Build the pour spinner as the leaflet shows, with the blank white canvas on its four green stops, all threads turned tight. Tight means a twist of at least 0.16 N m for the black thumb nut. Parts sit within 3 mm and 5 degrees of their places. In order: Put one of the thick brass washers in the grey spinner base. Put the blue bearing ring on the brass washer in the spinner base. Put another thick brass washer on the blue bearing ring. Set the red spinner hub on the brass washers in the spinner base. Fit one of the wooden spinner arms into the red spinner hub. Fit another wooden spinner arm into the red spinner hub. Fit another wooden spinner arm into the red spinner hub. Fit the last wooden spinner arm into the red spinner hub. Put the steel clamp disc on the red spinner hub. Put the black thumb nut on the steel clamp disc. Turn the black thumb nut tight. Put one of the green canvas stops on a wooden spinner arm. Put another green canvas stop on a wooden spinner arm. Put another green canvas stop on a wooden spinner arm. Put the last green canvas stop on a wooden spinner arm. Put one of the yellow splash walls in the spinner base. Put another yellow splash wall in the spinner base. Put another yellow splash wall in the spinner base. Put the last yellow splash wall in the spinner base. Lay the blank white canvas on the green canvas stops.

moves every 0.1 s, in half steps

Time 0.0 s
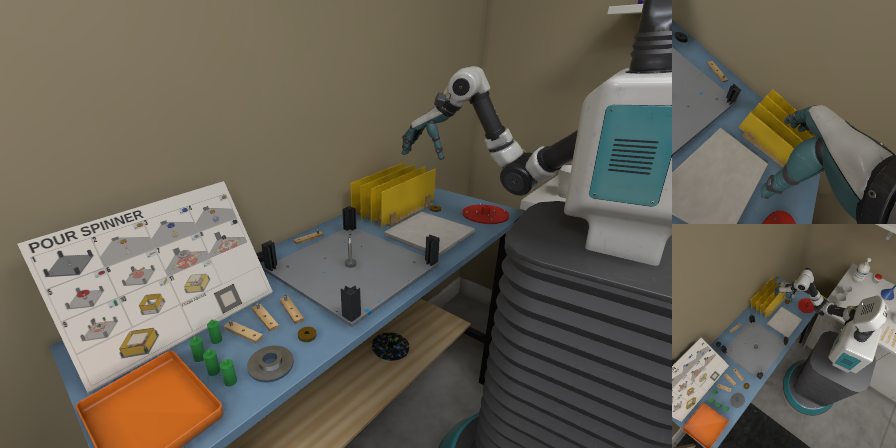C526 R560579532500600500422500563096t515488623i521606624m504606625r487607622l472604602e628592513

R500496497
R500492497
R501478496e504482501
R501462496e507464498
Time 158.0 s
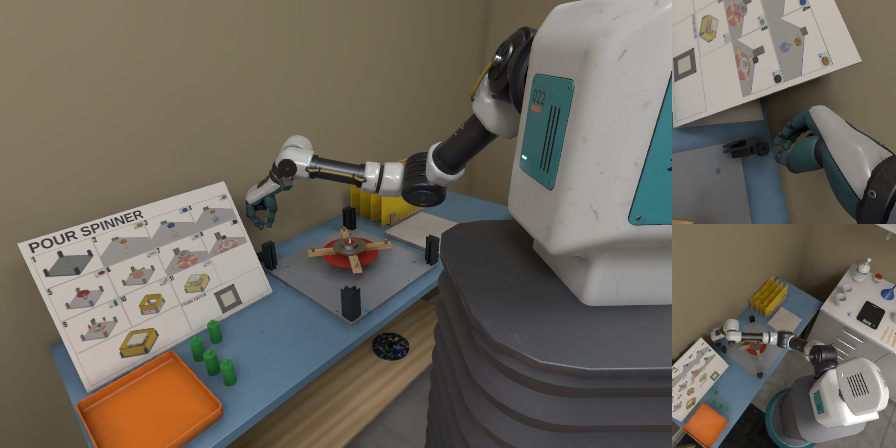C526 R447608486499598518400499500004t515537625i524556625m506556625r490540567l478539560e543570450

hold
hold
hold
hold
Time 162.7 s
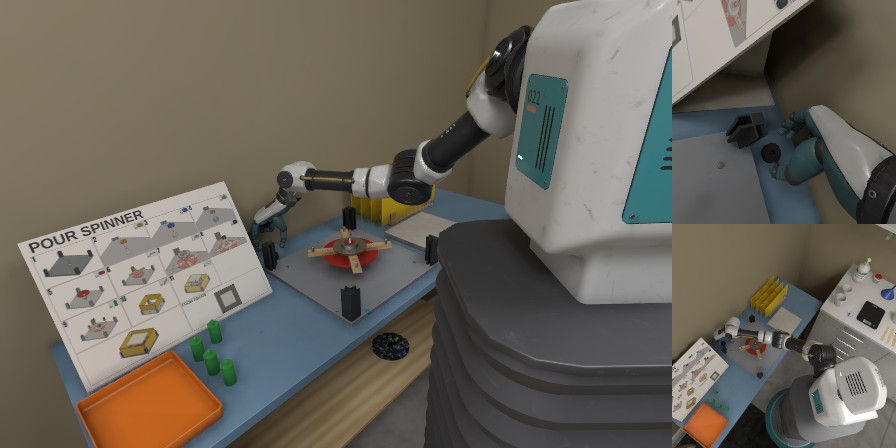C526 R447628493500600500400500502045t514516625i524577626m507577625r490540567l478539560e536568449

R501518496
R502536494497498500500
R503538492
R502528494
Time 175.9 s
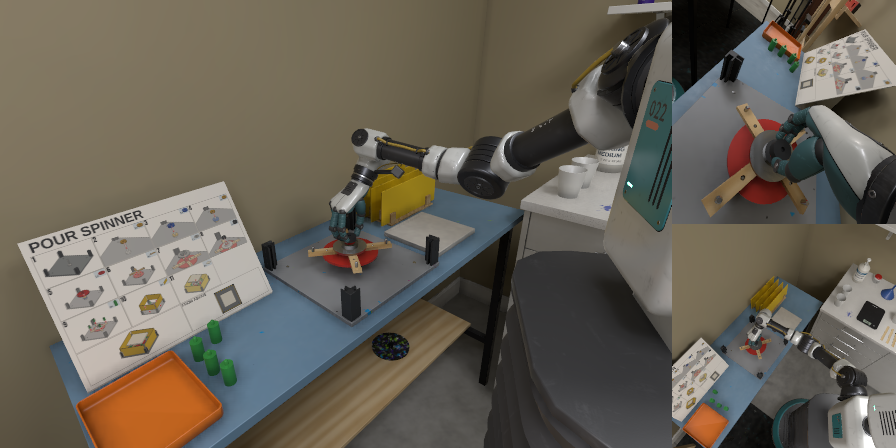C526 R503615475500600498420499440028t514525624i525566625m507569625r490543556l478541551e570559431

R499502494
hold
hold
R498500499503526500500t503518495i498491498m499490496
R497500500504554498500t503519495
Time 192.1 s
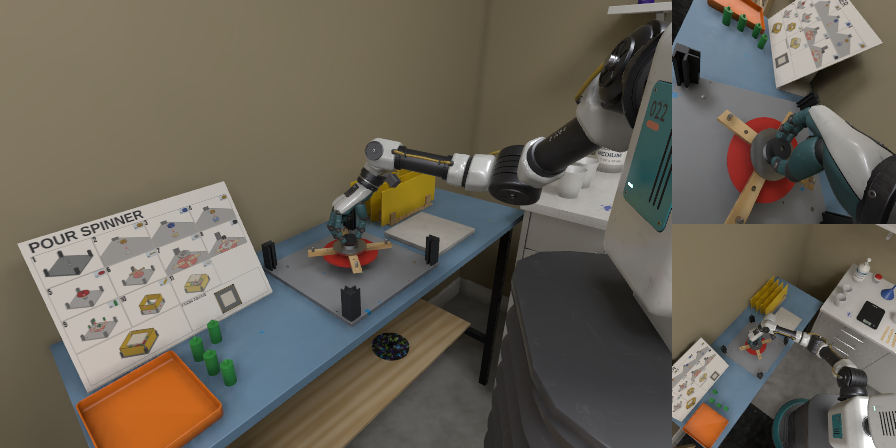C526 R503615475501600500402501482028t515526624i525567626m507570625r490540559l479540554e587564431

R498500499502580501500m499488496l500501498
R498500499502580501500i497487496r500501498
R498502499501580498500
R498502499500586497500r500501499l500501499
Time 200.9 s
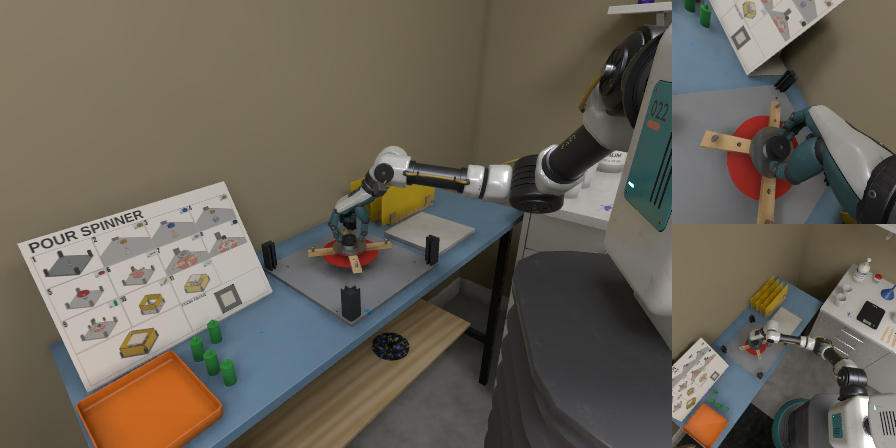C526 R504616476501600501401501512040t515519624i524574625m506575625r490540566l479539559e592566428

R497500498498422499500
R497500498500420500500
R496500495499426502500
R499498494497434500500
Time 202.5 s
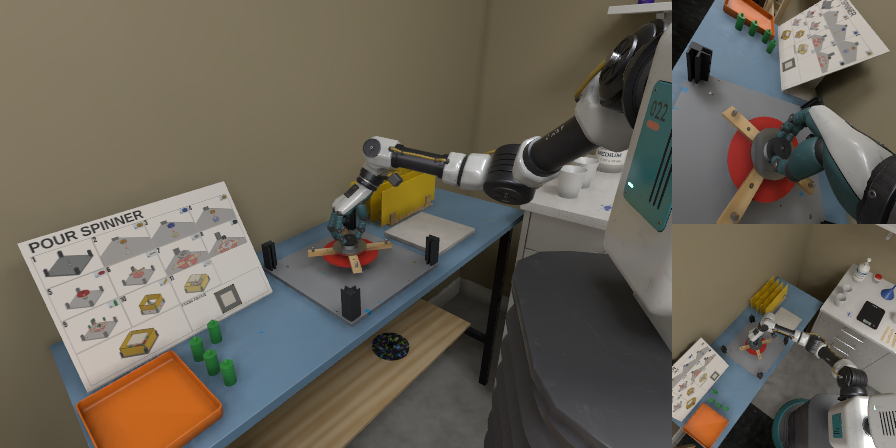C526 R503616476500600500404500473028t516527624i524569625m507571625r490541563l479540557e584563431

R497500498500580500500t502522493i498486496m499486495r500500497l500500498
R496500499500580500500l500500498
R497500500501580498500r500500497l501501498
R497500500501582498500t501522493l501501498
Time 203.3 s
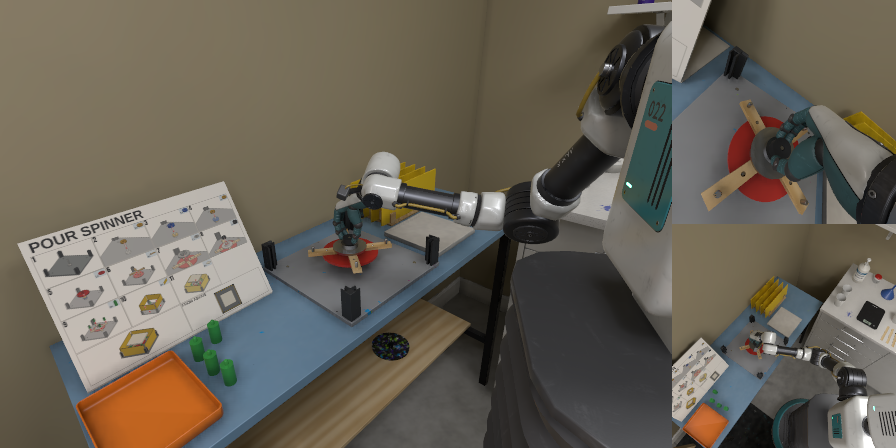C526 R503616475499600499444500583027t517527624i524568625m506570625r491541557l479540552e585578415

R502500501502602497500r499501499l500501499
R502500501501602496500
R503500500500602497500
R503500500500604497500t498523493r500502499l500501499
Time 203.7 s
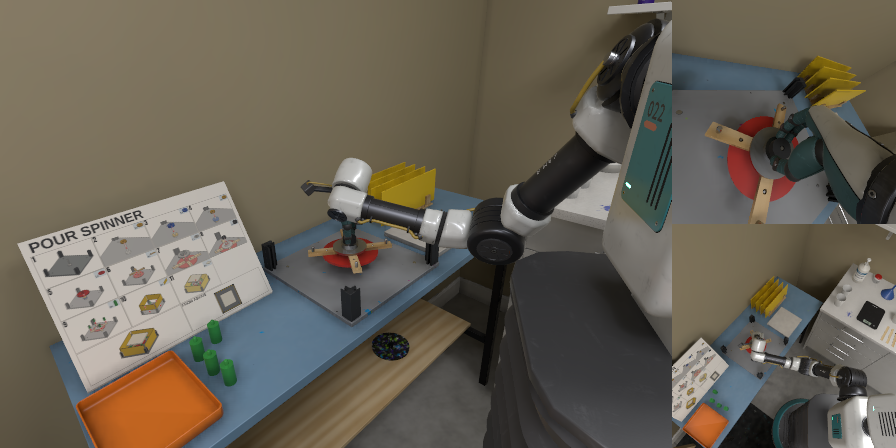C526 R502616476498600499514501599027t516526624i524568625m507570625r490542556l478541551e565580406

R504500498501604496500
R505500496498598496500t502524492i498489497
R505500496498592496500t507524492
R508498493498562496500
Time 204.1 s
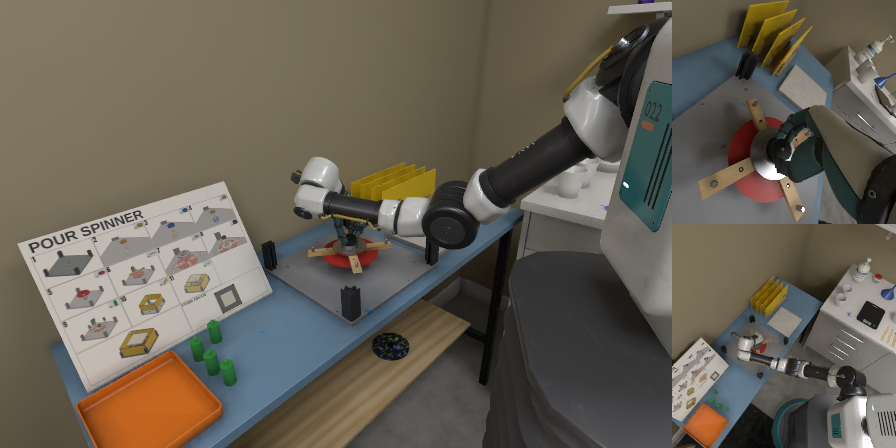C526 R502616476498600500574501567026t508526624i525565625m506570625r490543556l478542551e545569405

R508498493t512524493
Rt515524493
hold
Rt512521494i497492497m499491497
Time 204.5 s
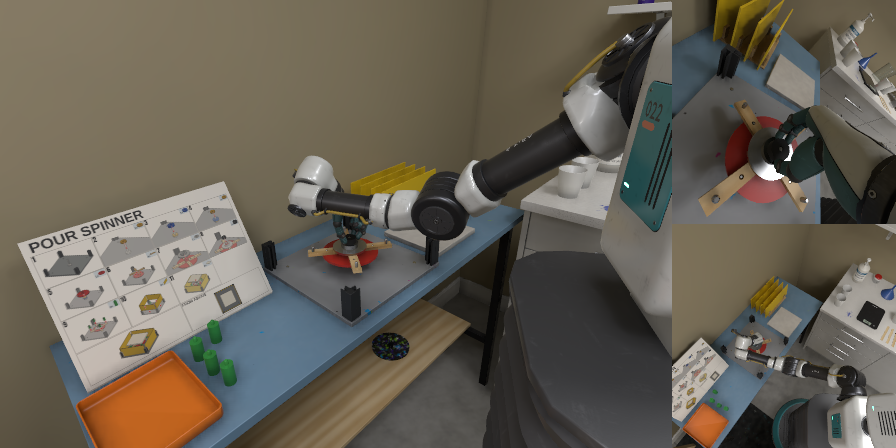C526 R503616476499600500581501559027t509525624i525566625m506568624r490543556l478542551e543567406

Rt502509498i499496499m500499500
Rt495500499i500499500m501504501
R498500499t496498499i501501500m501506501
Rt497496500i501504500m501508501
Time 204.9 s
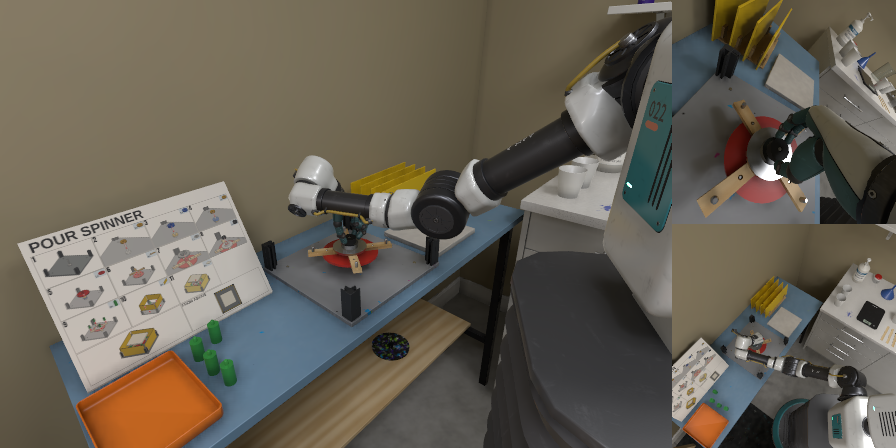C526 R503616476500600500581500558030t508523624i526567625m507569625r490543556l478542551e542566406

Rt502492500i500509500m500509500r500499502l500499501
Rt505493500i498508500m500505500r500498506l501498505
Rt506496500r500498504l500498504
R497498498t505500500r500498506l501498506
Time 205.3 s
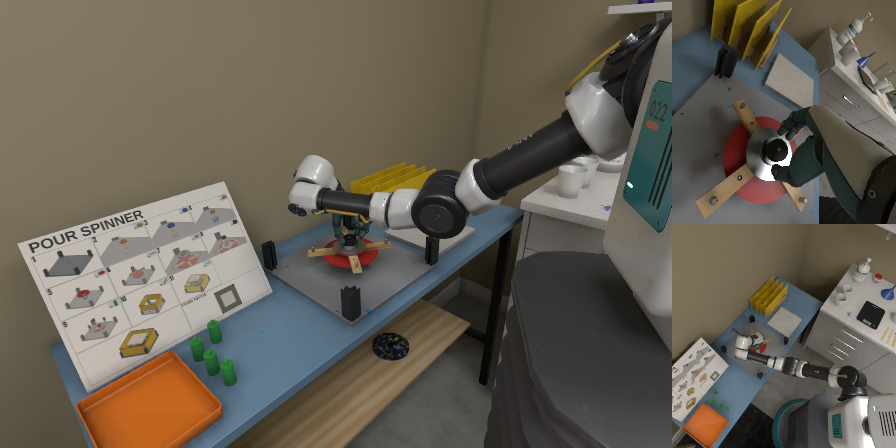C526 R503616476500600500581500558045t512516624i525576625m507577625r490542560l478540554e542566406

R495478496r500499505
R493456492500496500500t502506500i499496500m500496500r500499505l501499504
R483456483501484498500
R471470472502472497500i500496500m500496500
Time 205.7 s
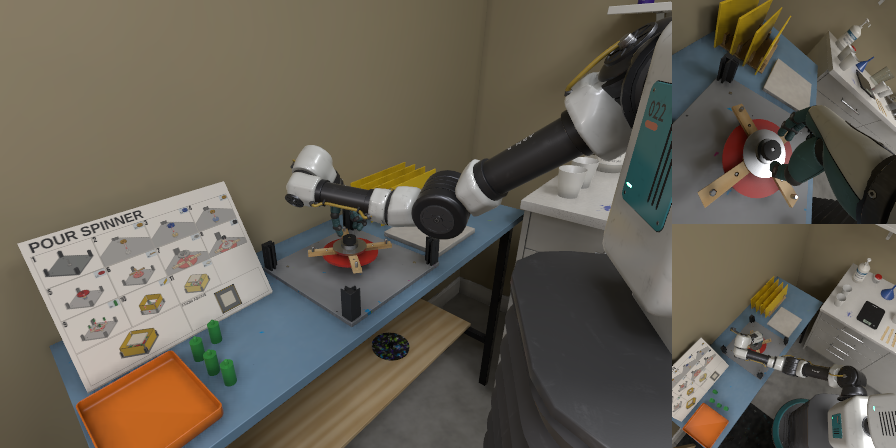C526 R502609475500600500579500562038t515520624i524573625m507574625r490540565l479539559e542567405

R460486463502464497500t501504500i500499500
R457498464502462497500t500501500i500499500
R455506463502462497500t500506500i499497500m499497500r500500499
R457508464504462498500t500499500i500499500m500499500r500500501
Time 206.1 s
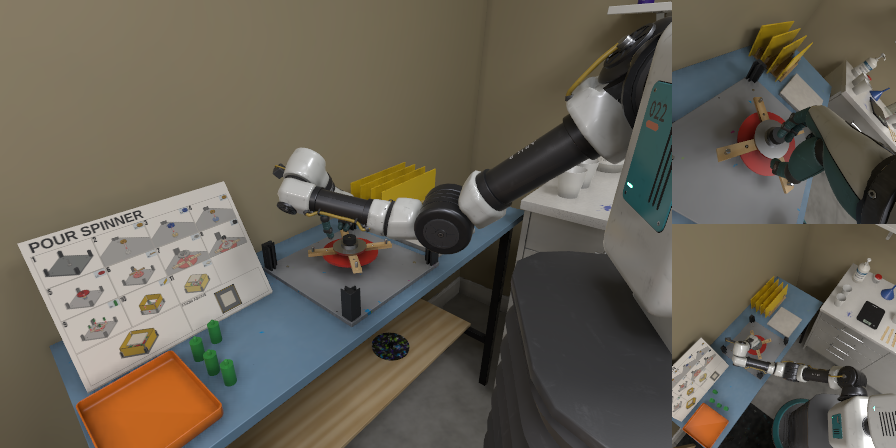C526 R494607467502600502559497581033t515523624i523571625m507572625r490540566l479539559e542571399

R458508462504462498500t500506499i500497500m500497500r500500499
R458508462504460498500t500497500i500501500m500501500r500500501
R458506462504462498500
R458508462506462499500t500496501
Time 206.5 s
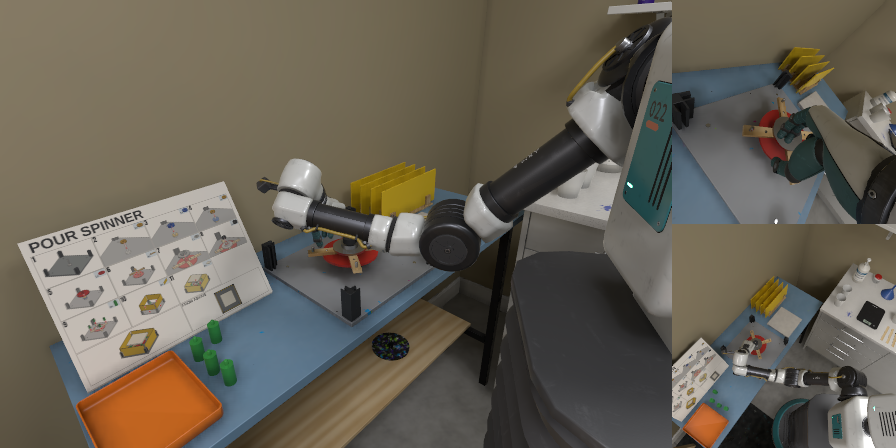C526 R487608461503600505537495593030t515525624i523570625m506570625r490540566l479539559e543575391

R458508462504462501500
R460510463503462500500
R459508465503462500500
R458508462504462501500
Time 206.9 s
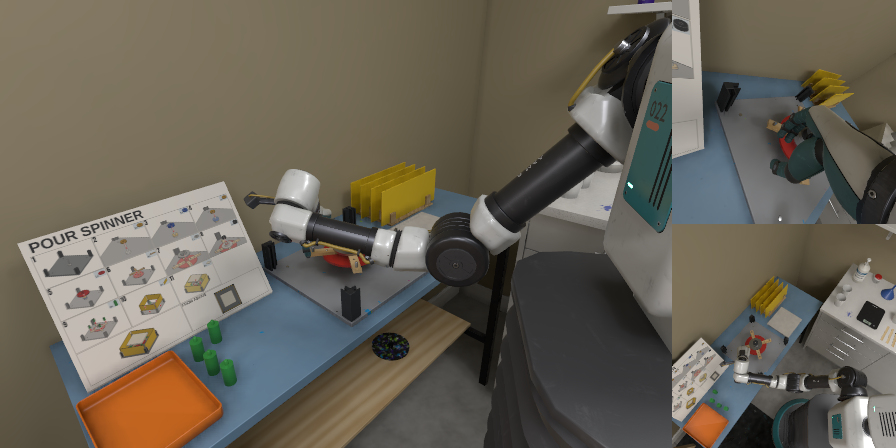C526 R477610452501600508507491599034t515522624i523571625m506571625r490540566l479539559e544578385

R458508462504460501500
R458508462504462501500
R460508463504462501500
R458508462504462501500
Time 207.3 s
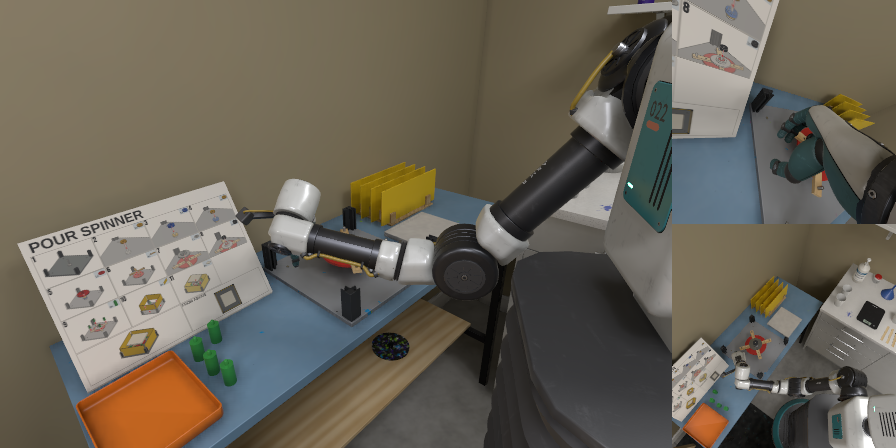C526 R469611445498599512478488597034t515522624i523571625m506571625r490540566l479539559e545580379

R460508463504462501500
R458508462503460502500
R460508463503460502500
R459508465503462502500
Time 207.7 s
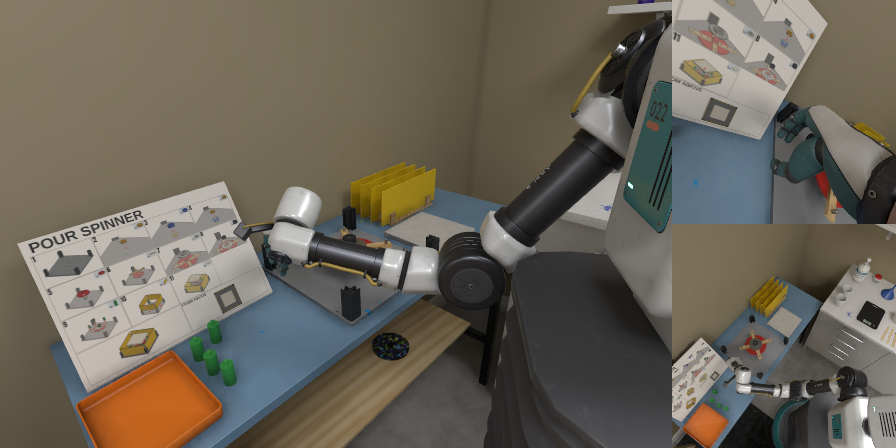C526 R461612437493599513452485586034t515522624i523571625m506571625r490540566l479539559e546582375

R458508462503462502500
R460508463502462504500
R459508465502462504500
R459508465502462504500
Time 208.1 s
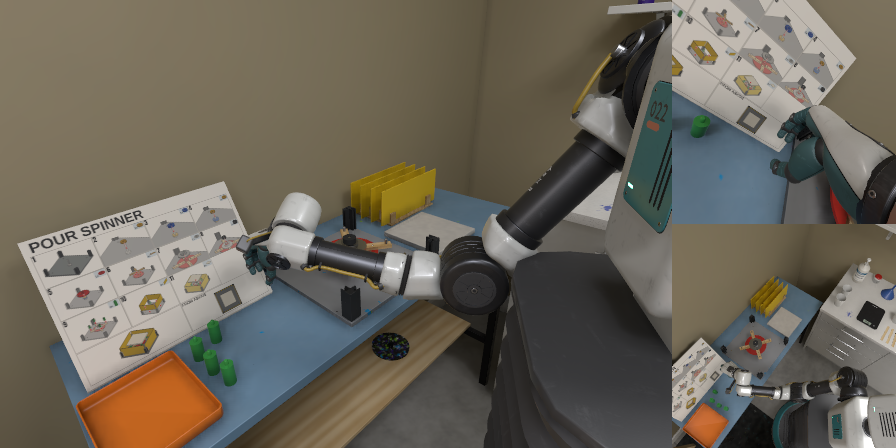C526 R453613430488598513430482569034t515522624i523571625m506571625r490540566l479539559e546582373

R459508465502462504500
R460510463502462504500
R460508463502462504500
R459508465502460504500
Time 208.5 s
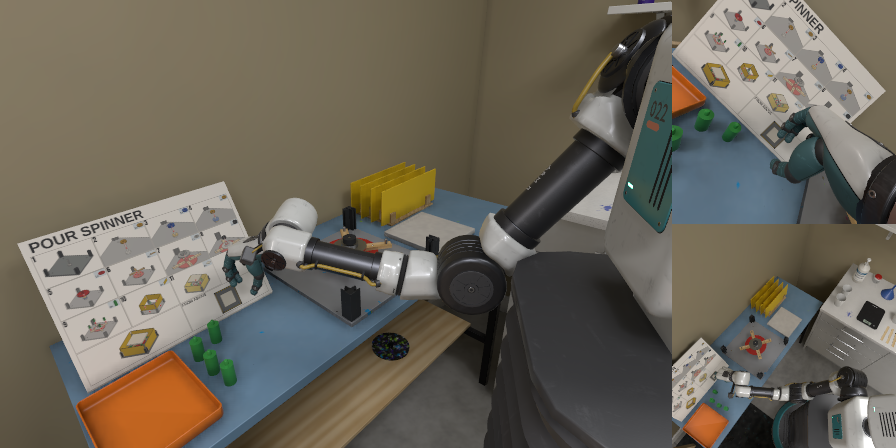C526 R444615422482598510414479547034t515522624i523571625m506571625r490540566l479539559e544581372

R459508465502462504500
R460510466500462503500
R459512465500462503500
R460516466499462504500
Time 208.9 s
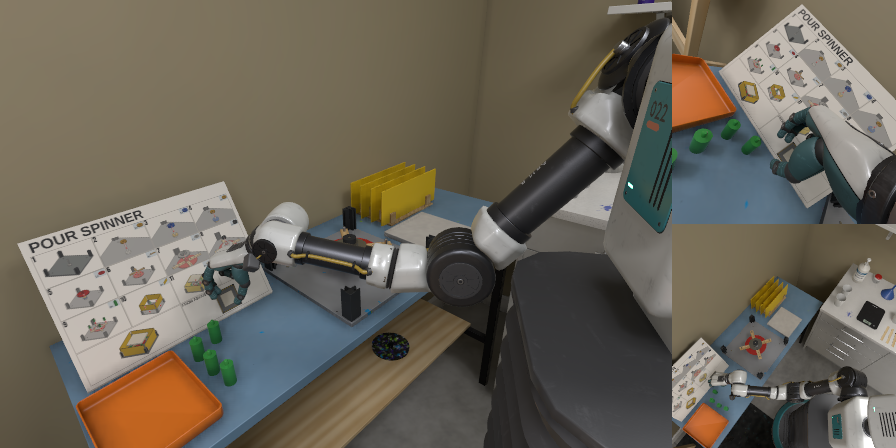C526 R436616415477597506405477521034t515522624i523571625m506571625r490540566l479539559e540578374

R465528470499466504500
R470538476500472503500
R481532486502484501500
hold
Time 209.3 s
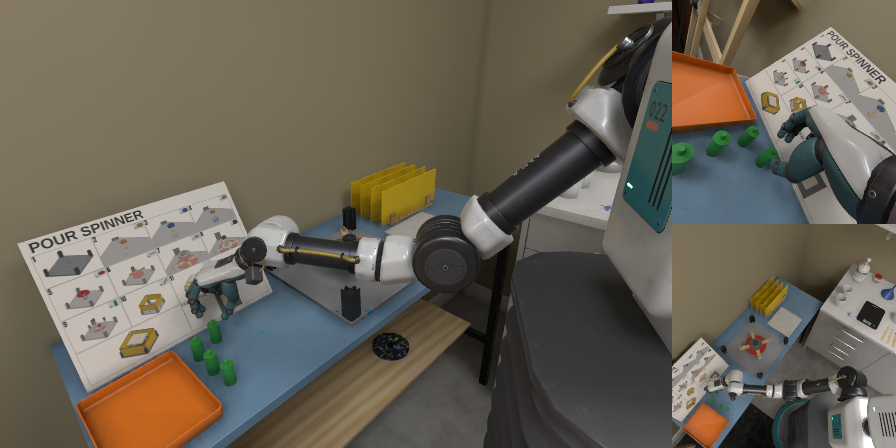C526 R430622410475597501403475501034t515522624i523571625m506571625r490540566l479539559e536574377

hold
hold
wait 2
R496504499
R496504499
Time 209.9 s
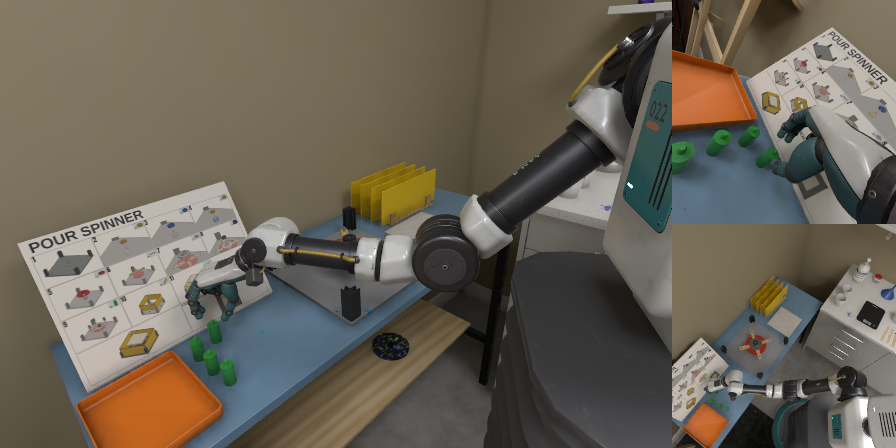C526 R430622410474597501403474501034t515522624i523571625m506571625r490540566l479539559e536574377

R496504499
hold
hold
R496522499497500500500
R496540499
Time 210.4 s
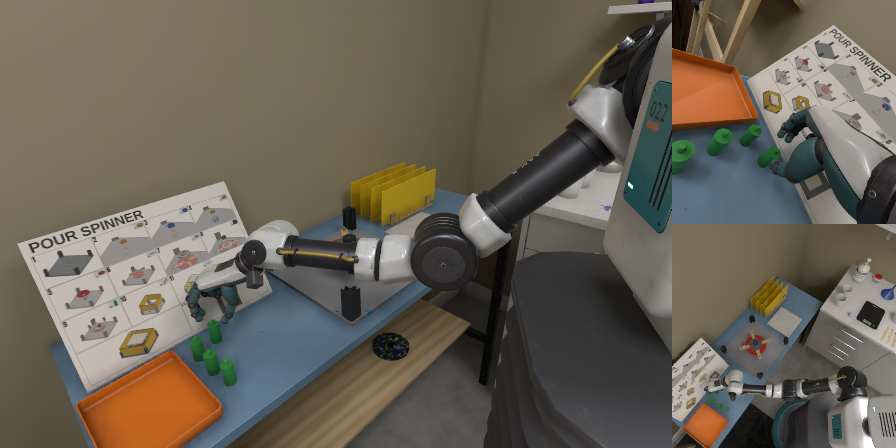C526 R430625410474597500403474501034t515522624i523571625m506571625r490540566l479539559e536573377

R497542500
R496532499
R496520499
hold
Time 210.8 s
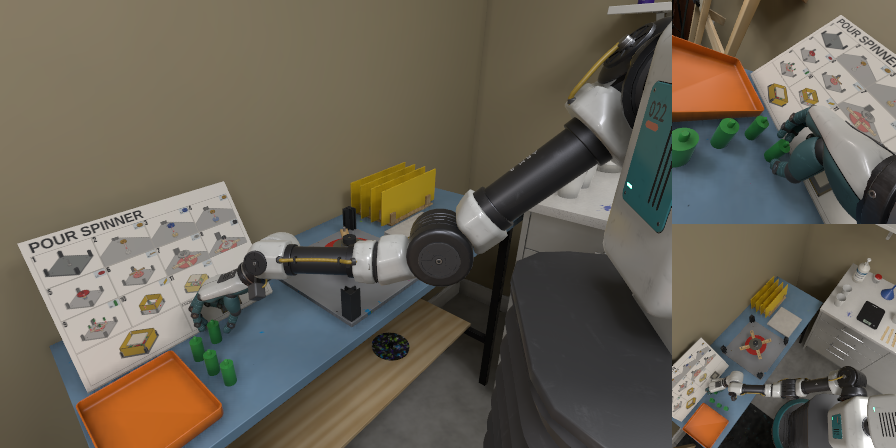C526 R430630410474597500403474501034t515522624i523571625m506571625r490540566l479539559e534572378

R497502498
Rt500507500i500495500m500495500
Rt500513500i500489500m500489500
Rm500489500
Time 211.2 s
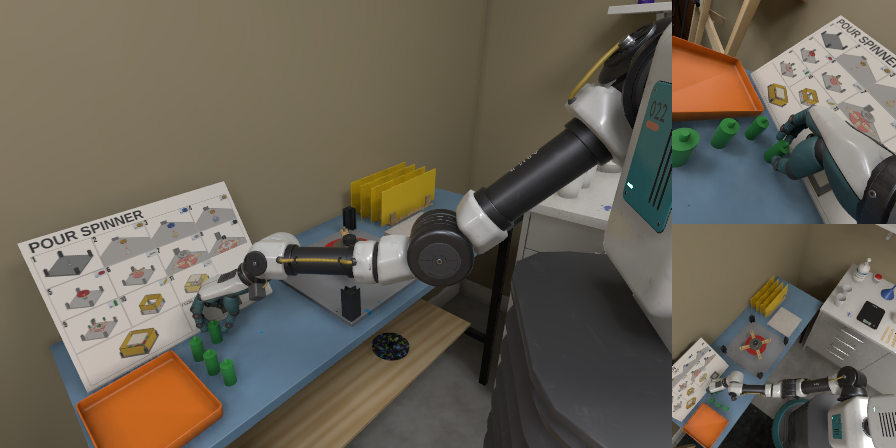C526 R430630410474597500403474501020t515529625i523564625m506565625r490540566l479539559e534572378

Rt500505499i500494500m500495500
Rt501507497i500500499m500499498r500500499l500500499
Rt501516494i499497498m500496497r500500497l500500498
Rt502521492i499494497m500493496l501500497
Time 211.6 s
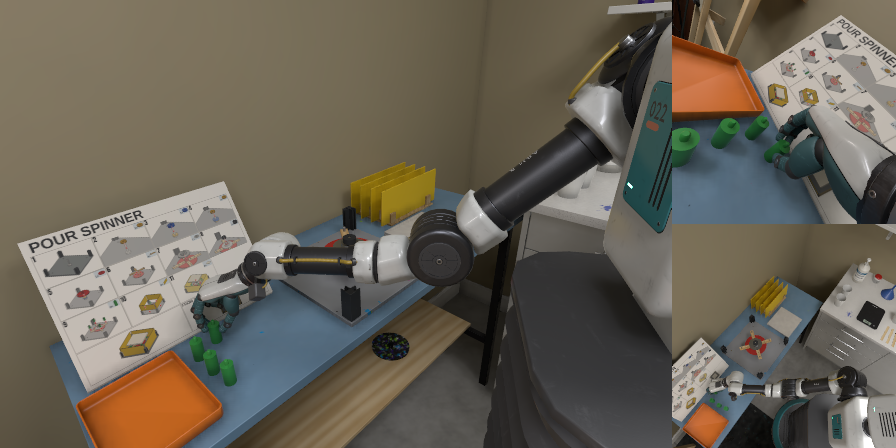C526 R430630410474597500403474501018t516532624i523564625m506565625r490540564l479539558e534572378

Rt501518493i499492497m499491496r500500497
Rt501518494i499490497m499489496r500500497l501501497
Rr500500497
Rr500500497l500500498
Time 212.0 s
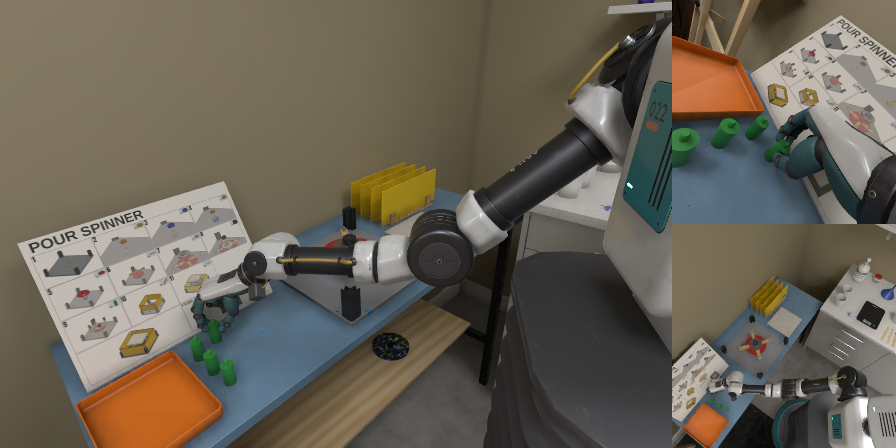C526 R430630410474597500403474501016t515532624i524563624m506564624r490540561l479540555e534572378

R497496500i498492498m500491497r500500497l500500498
R497468500
R501436506r500501497l500501498
R511416518500506500500
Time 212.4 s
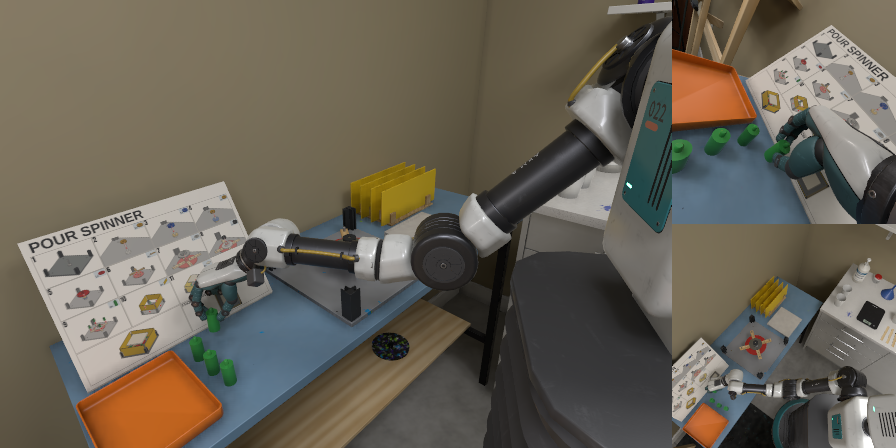C526 R431621411474597500404474502017t515532624i523563625m506564625r491540558l479540552e536574378

R526416536500512500500
R542434555500516500500
R551456569501520498500r499501499l500501499
R558476577501522498500
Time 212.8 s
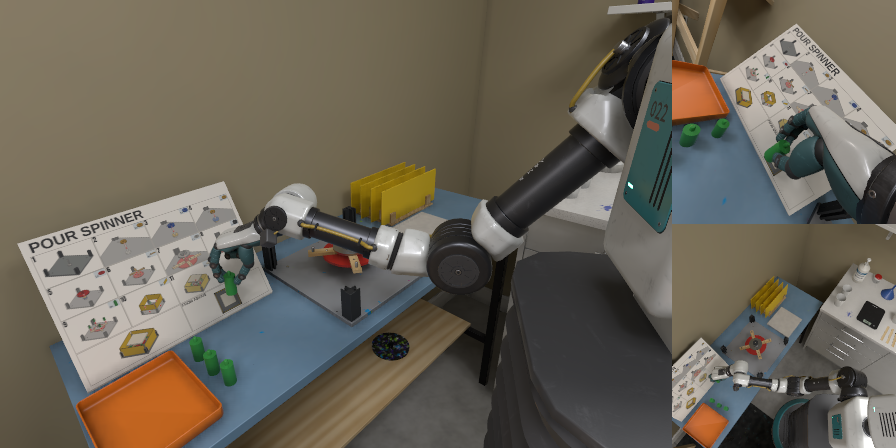C526 R440608424474596504405474514017t515532624i523563625m506564625r490541557l479541551e543578382

R560488581500524500500
R562496582500526500500r500502499
R560498581498524499500
R562498582500524497500
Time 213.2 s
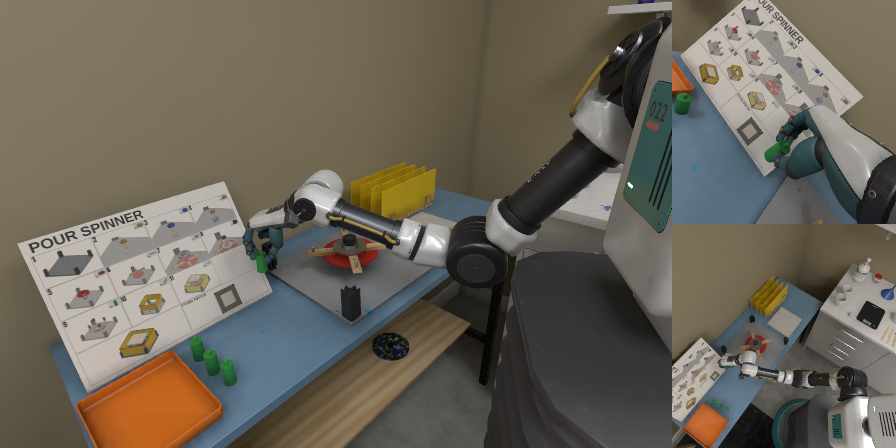C526 R454606442475597508409474531017t515532624i523563625m506564625r490543556l478541551e554582391

R562496582501524498500
R560496581500524500500
R560496581500524500500
R560496581500524500500
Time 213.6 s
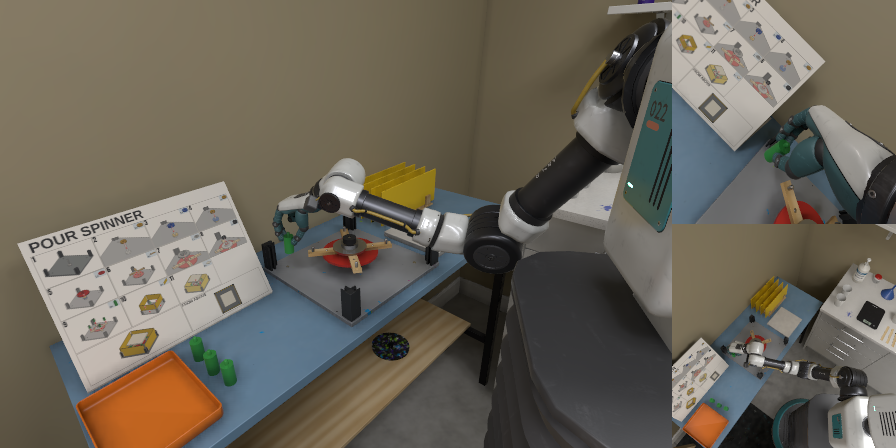C526 R468605460477597512416474547017t515532624i523563625m506564625r490543556l478541551e564582401

R562498582501526498500
R562498582501526498500
R560496581501524498500
R562496582501524498500t500518494
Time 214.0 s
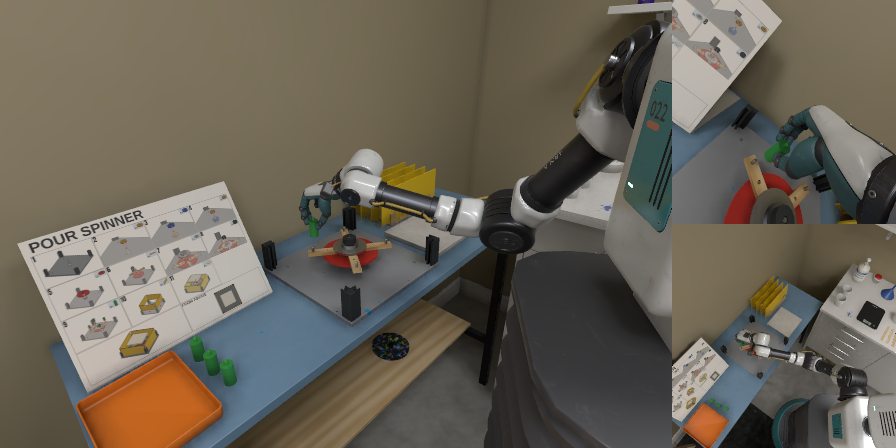C526 R482604478480597516426474562017t515532624i523563625m506564625r490543556l478541551e575579412

R560498581500524500500
R560502581500524500500
R558506577501524498500
R551520567501520498500
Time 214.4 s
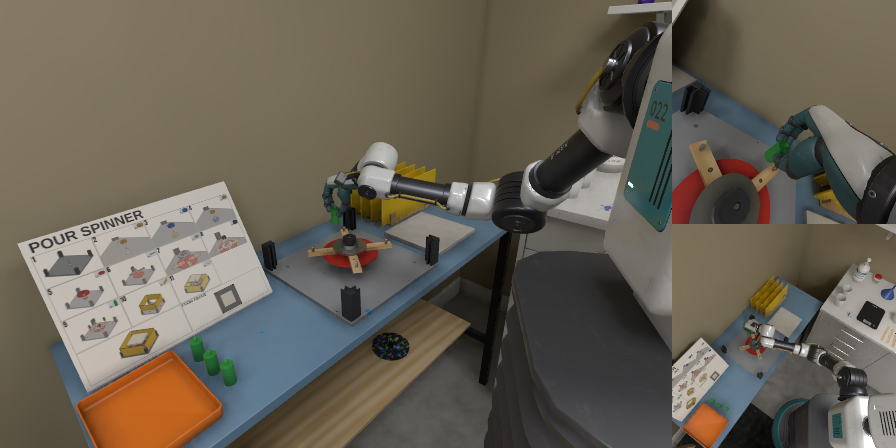C526 R495605495483597519438474574017t515532624i523563625m506564625r490543556l478541551e583574421

R535530548502516501500
R520524524
R504510505501502498500
hold
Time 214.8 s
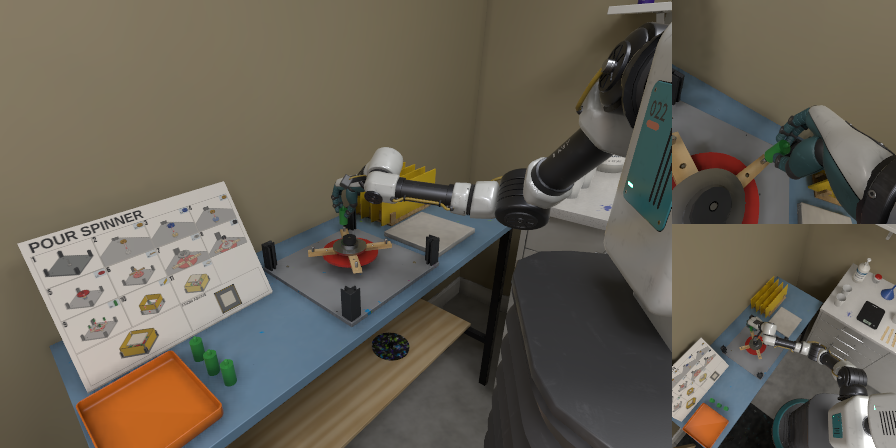C526 R500609500484597520442474577017t515532624i523563625m506564625r490543556l478541551e585572422

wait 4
R496500495
hold
hold
hold
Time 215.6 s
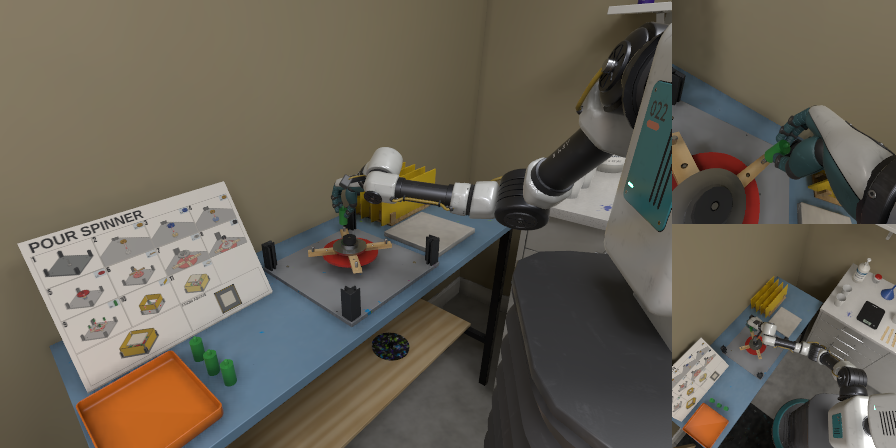C526 R499608500484597521441474577017t515532624i523563625m506564625r490543556l478541551e585573422

R496504495497500498500
R496510495495500494500
R495514496
R497516498498500496500
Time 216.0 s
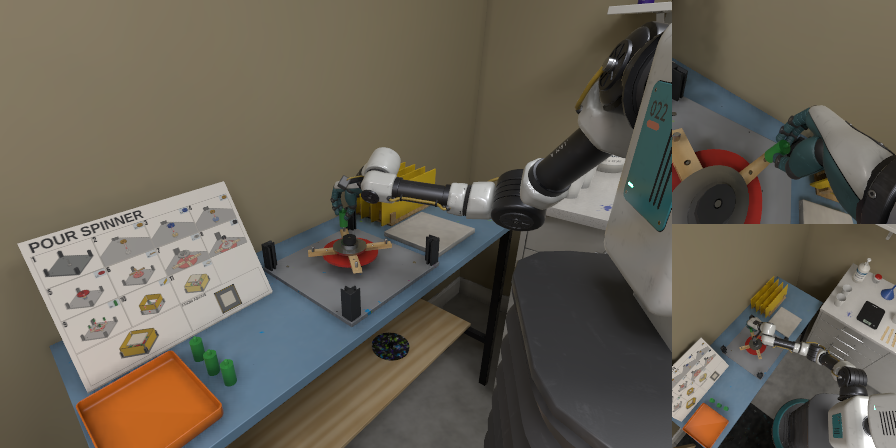C526 R499611500487597518441477577017t515532624i523563625m506564625r490543556l478541551e583573422

R497514498
R498514496
R498518496
R497520498
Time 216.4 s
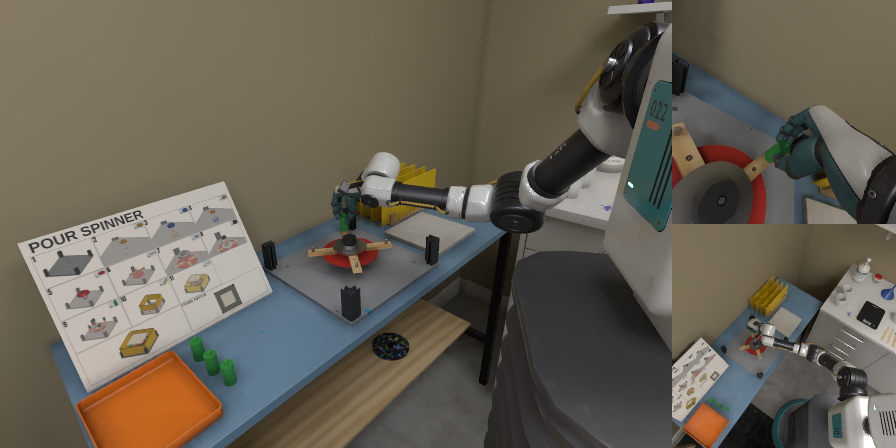C526 R500614500487598518441478578017t515532624i523563625m506564625r490543556l478541551e582573421

R495512496
hold
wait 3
Rt500513496i499494498m500493497
Rt500505499i500498499m500497499
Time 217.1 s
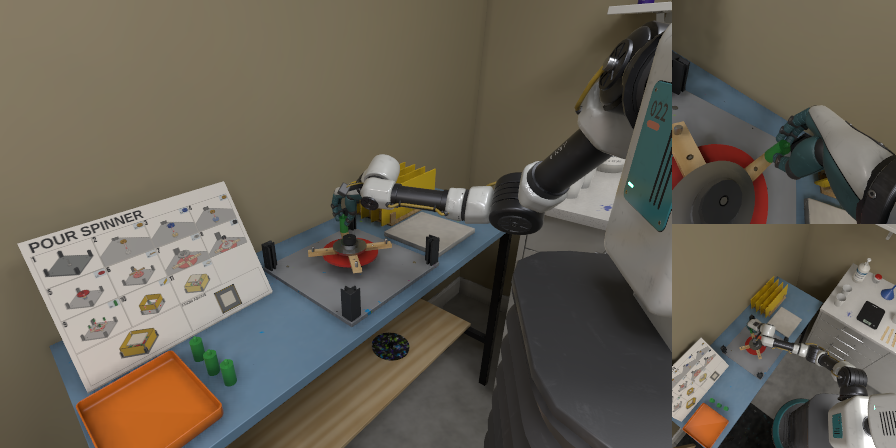C526 R499615500487598518441478577017t515532624i523563625m506564625r490543556l478541551e582574420

Rt500499500i500501500m500501500
Rt500497500i500503500m500503500
Rt500495500i500505500m500505500
Rt500492500i500507500m500507500r500498504l500500503
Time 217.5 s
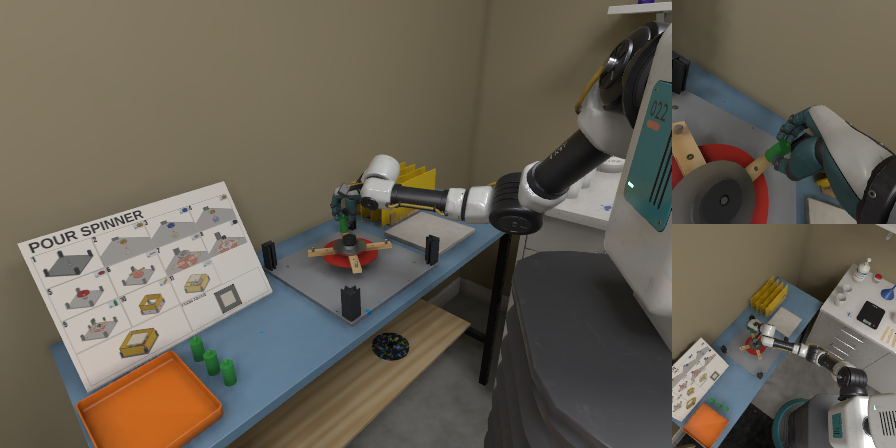C526 R499615500487598518441478578025t514528624i523567625m506568625r490543556l478541551e582574420

Rm500504500l500499503
Rr500498507l501498506
R497496498r500500504l500499504
R497472498m501500501r500500504l500500503
